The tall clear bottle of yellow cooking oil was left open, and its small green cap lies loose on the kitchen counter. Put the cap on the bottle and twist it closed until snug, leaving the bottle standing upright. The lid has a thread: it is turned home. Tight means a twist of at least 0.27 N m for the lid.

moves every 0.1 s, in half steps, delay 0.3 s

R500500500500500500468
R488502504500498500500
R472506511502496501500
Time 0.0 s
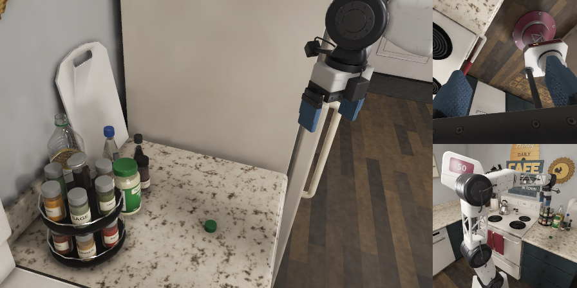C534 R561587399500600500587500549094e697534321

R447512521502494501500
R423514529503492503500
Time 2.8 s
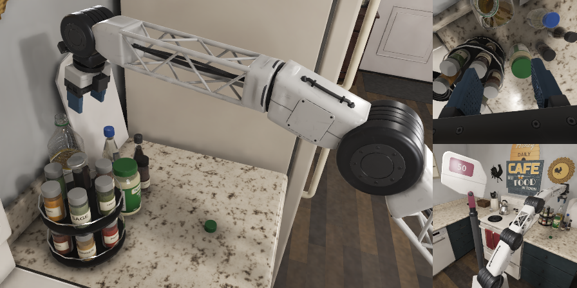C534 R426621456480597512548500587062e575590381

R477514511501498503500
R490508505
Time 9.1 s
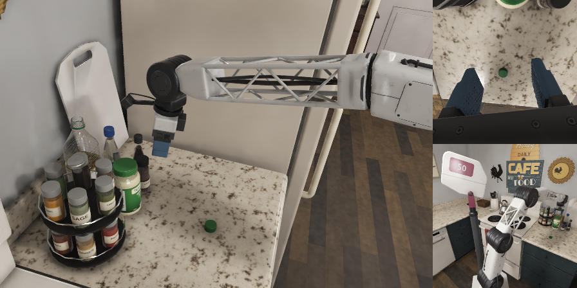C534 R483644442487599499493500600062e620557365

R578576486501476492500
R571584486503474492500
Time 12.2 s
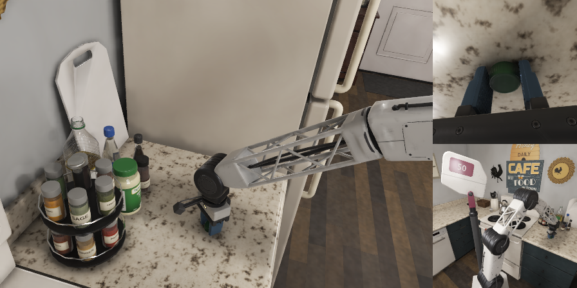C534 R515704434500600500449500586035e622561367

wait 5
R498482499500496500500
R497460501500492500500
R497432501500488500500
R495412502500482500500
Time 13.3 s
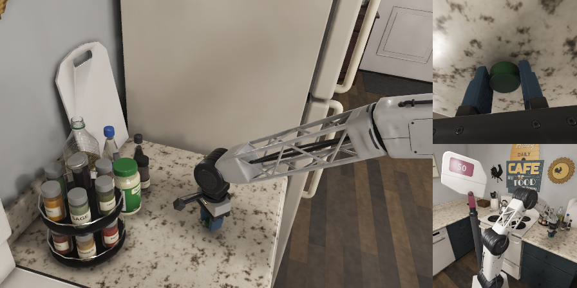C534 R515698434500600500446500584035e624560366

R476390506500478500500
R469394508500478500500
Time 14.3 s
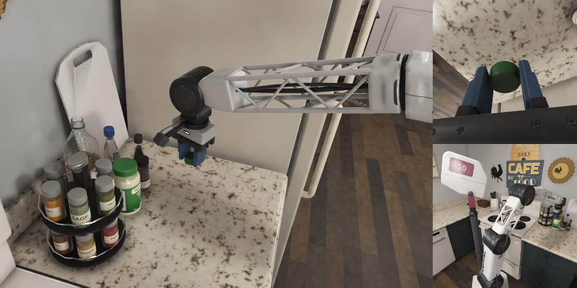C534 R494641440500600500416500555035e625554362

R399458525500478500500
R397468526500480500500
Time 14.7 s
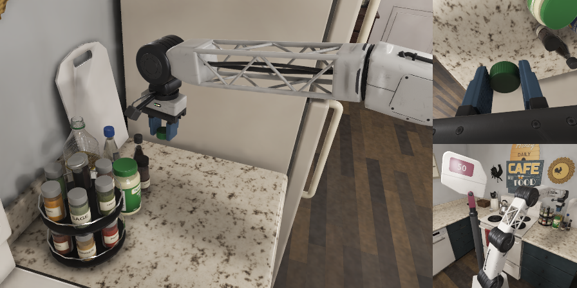C534 R474629445501600500408501540035e610562369

R406496523500482500500
R411500521500482500500
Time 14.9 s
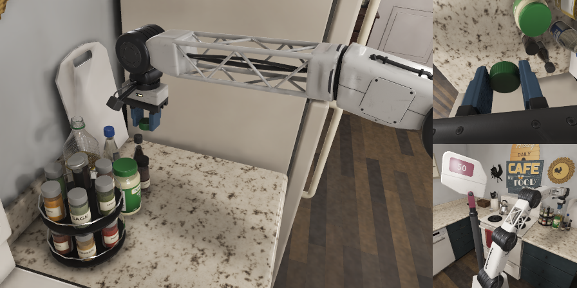C534 R463626448500600500406500533035e600568373

R416504520501484503500
R427506520501486503500
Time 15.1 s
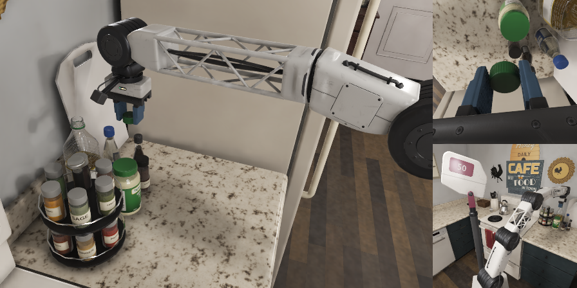C534 R453625450501600500403501526035e591576377

R434510518500488500500
R436510517500488500500
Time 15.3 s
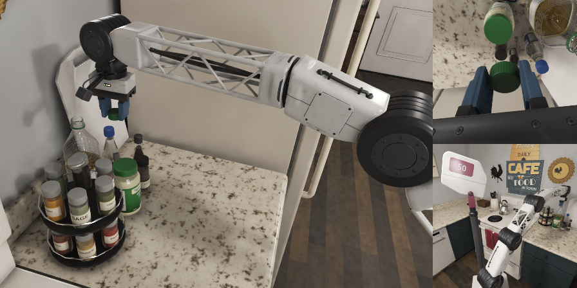C534 R444625453500600500402500520035e582584380

R441512515500488500500
R446510514500490500500
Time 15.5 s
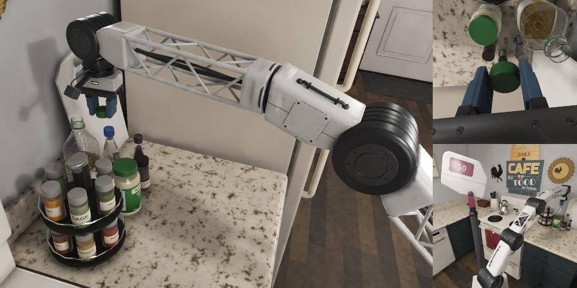C534 R437625455500600500401500515035e575592383

R451510512500490500500
R460512509500492500500
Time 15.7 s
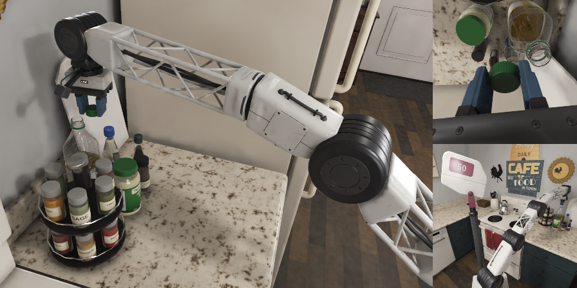C534 R430626456500600500401500510035e568601386

R472508507
R486504503500498500500
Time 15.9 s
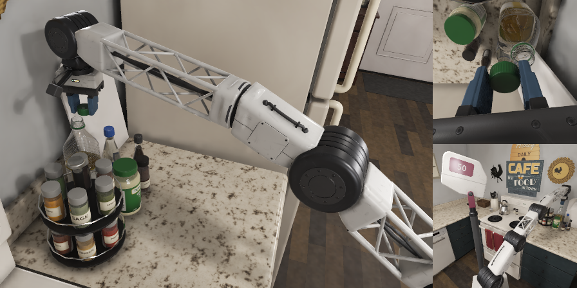C534 R425627458500600500400500507035e561611389

hold
hold
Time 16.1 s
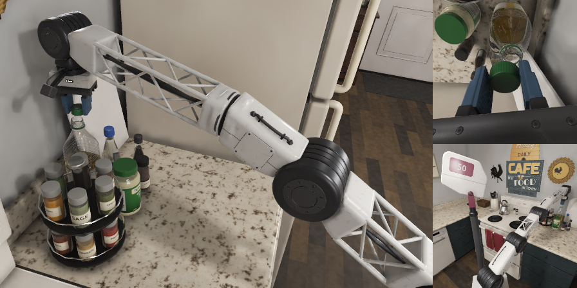C534 R422628458500600500400500505035e557618391

hold
hold
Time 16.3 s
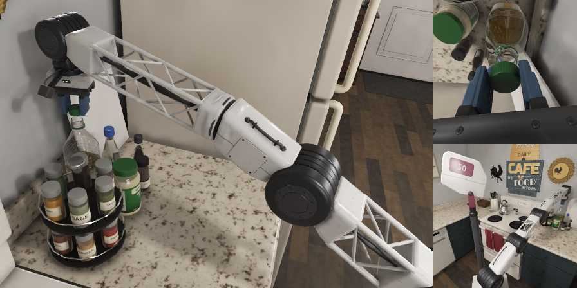C534 R421628458500600500400500504035e556620391

R499510502
R497520501
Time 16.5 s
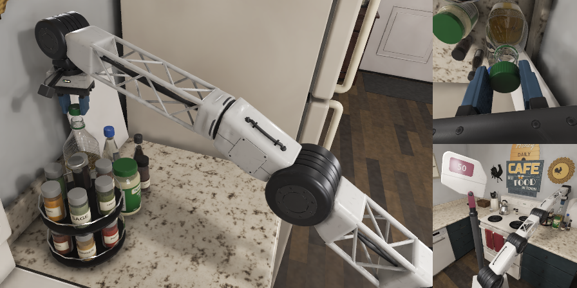C534 R421628458500600500400500504035e556620391

R497524501
R500520500
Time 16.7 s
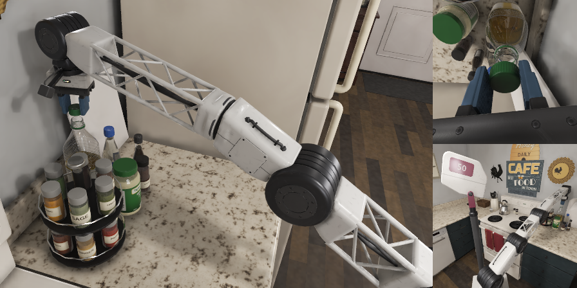C534 R421629459500600500400500504035e556619391

R500520500
R500522500
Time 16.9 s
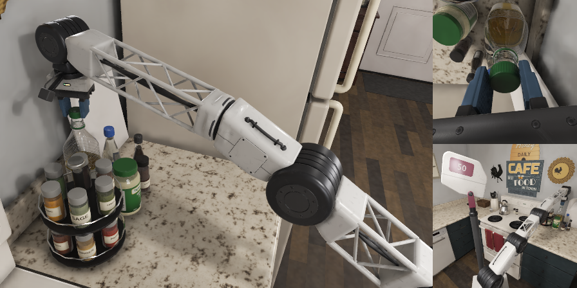C534 R421631459501600500400501504035e557619391

R500520500
R500514500
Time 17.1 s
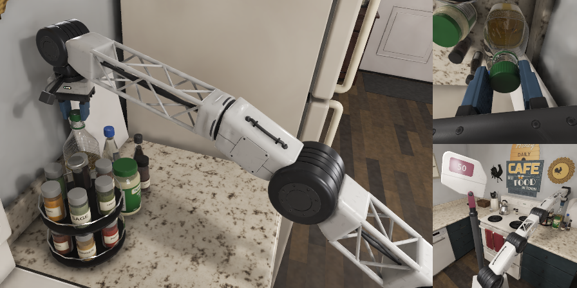C534 R421634459500600500400500504035e558617390

R500510500
hold
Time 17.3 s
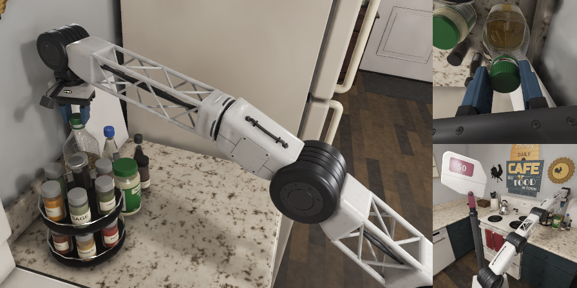C534 R421636459500600500400500504035e558616390

hold
R500508500500540500500
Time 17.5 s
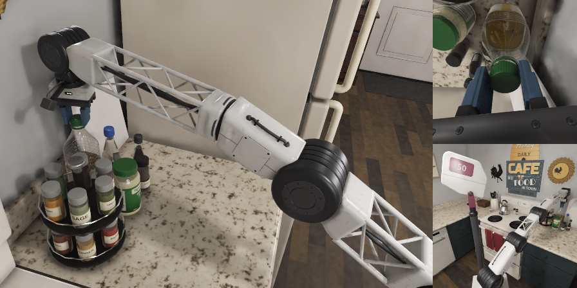C534 R421636459500600500400500504035e558616390

R500506500500580500500
R500506500500596500500
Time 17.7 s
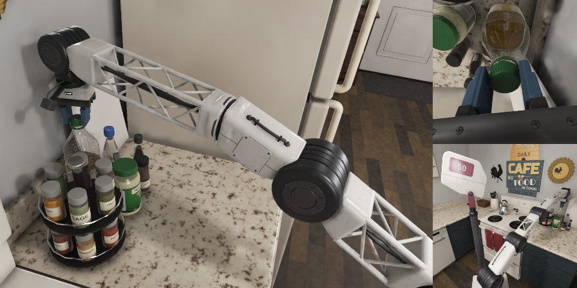C534 R421636459500600500400500504035e559615390

R498506499500598500500
R498506499500596500500
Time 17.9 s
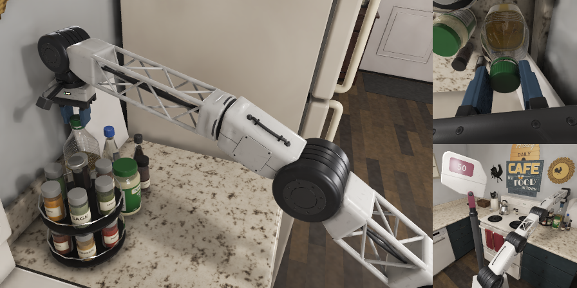C534 R421636459500600500405500533035e559615390

R500506500500596500500
R499504502499598502500
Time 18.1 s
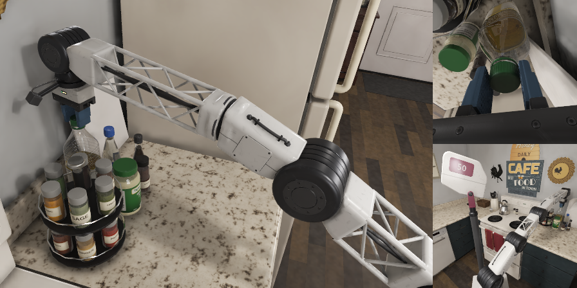C534 R421636459500600500423500564035e559615390

R499504502500598500500
R498504499500598500500
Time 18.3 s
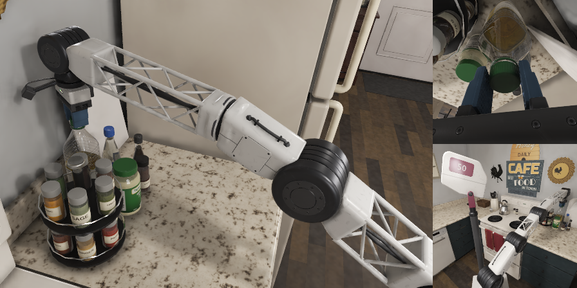C534 R421636459500600500443500582035e559615390

R500504500500596500500
R500504500500596500500
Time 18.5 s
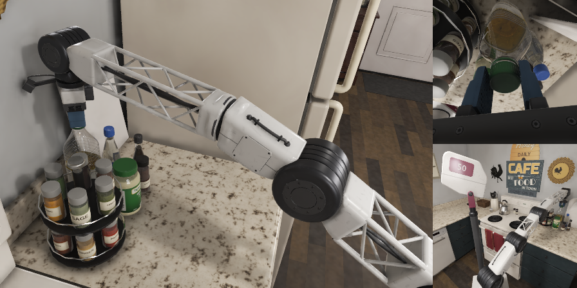C534 R421636459500600500477500597035e559615390

R500502500500596500500
R500502500500596500500
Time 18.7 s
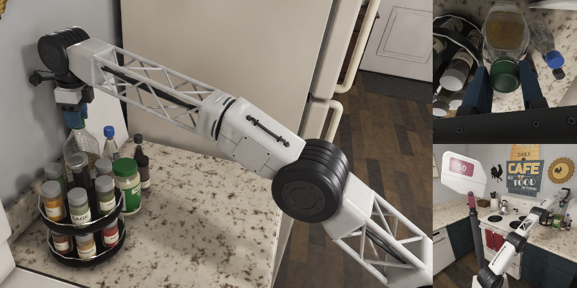C534 R421636459500600500522500598035e559615390

R499502502500596500500
R499502502500596500500
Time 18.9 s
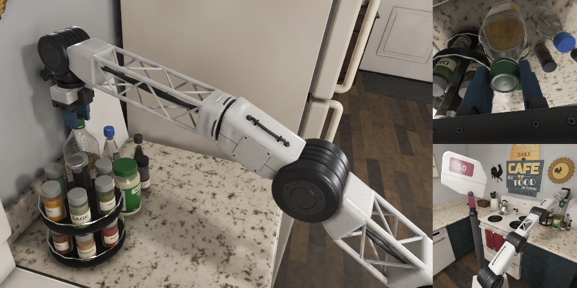C534 R421636459500600500555500584035e559615390

R500502500500596500500
R500500500502596501500
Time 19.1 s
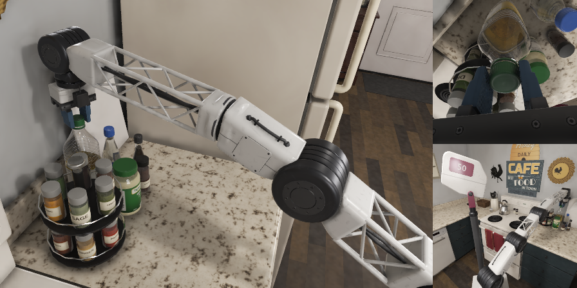C534 R421637459500600500581500559035e558616390

R500500500500596500511
R500500500500572500500
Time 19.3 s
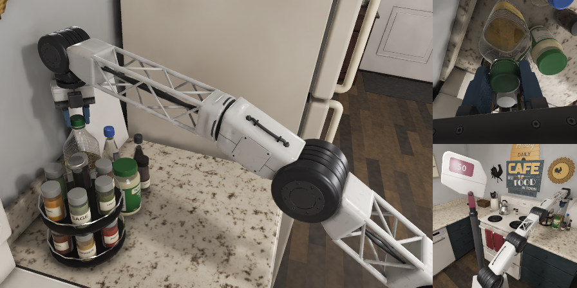C534 R421637459500600500597500526035e559616390

R500500500500532500500
hold
